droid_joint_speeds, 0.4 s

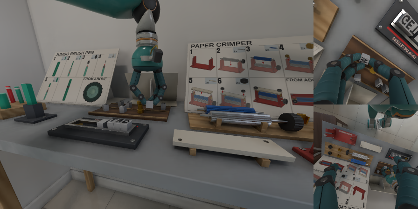R joints 7 138 68 109 -37 102 154, 321 -187 1123, 0 0 -100, 0 100 0, 126, tips 0 -75 146, 12 74 147, -12 74 147. L joints 127 37 -86 88 102 -83 0, 506 -27 857, 0 -1 -100, -23 97 -1, 11, tips 0 15 144, 12 -18 147, -12 -8 145. Torso joints 357. Base. Camera 184 -12 927, 96 -12 -26, -13 -99 0

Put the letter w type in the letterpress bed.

[0.01, 0.00, 0.00, -0.01, 0.00, 0.01, 0.00, 0.00, 0.000, 0.000, 0.000, 0.000, 0.000, 0.000, 0.000, 0.000, 0.000, 0.16, 0.49, -0.09, 0.66, 0.12, 0.06, 1.53, 1.00, 0.000, 0.000, 0.000, 0.000, 0.003, -0.001, 0.000, 0.000, 0.000, -0.003, 0.000, 0.000, 0.000]
